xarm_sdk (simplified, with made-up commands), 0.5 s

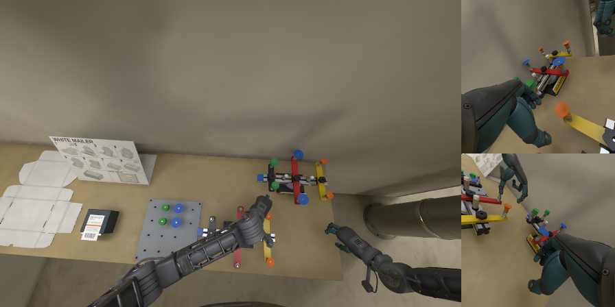R 156 -427 1054, 1 0 -100, 93 38 1, 38, tips 15 20 124, 24 73 126, 6 74 125, -10 40 66. L 284 -141 1050, 0 1 -100, -78 63 1, 60, tips 16 -8 125, 24 -83 125, 6 -83 126, -10 -40 66. Base. Camera 219 -3 1835, 40 -2 -92, -5 -100 0
right.set_servo_cartesian([155.6, -427.3, 1053.5, 179.4, 0.2, 112.1])
right.set_gripper_position(337)
right.move_thumb(14.7, 20.5, 124.1)
right.move_index(23.9, 73.3, 125.6)
right.move_middle(6.0, 73.8, 125.4)
right.move_ring(-10.0, 40.3, 66.0)
left.set_servo_cartesian([284.1, -141.3, 1049.7, 179.6, 0.4, -129.0])
left.set_gripper_position(532)
left.move_thumb(15.6, -7.8, 125.0)
left.move_index(23.9, -82.9, 125.3)
left.move_middle(6.5, -82.9, 125.6)
left.move_ring(-9.6, -40.0, 66.3)
base.move(0.0, 0.0, 0.0)

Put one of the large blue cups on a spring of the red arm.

right.set_servo_cartesian([155.7, -427.4, 1053.3, 179.4, 0.2, 112.0])
right.set_gripper_position(336)
right.move_thumb(14.6, 20.7, 124.1)
right.move_index(23.8, 73.8, 125.6)
right.move_middle(6.0, 73.7, 125.4)
right.move_ring(-10.0, 40.1, 66.0)
left.set_servo_cartesian([299.9, -10.3, 1047.1, 179.7, 0.3, -131.4])
left.set_gripper_position(513)
left.move_thumb(14.8, -10.2, 124.1)
left.move_middle(6.4, -83.0, 125.6)
left.move_ring(-9.6, -40.0, 66.4)
base.move(0.0, 0.1, 0.0)
